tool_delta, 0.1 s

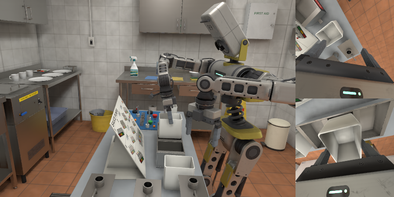R 132 421 1053, 21 98 -2, 5 1 100, 89. L 209 359 716, 0 100 0, 64 0 -77, 110. Base. Camera 607, 1 29 96, 100 -2 0

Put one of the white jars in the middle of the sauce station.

R504500519500501500492 L500500500 B500500500
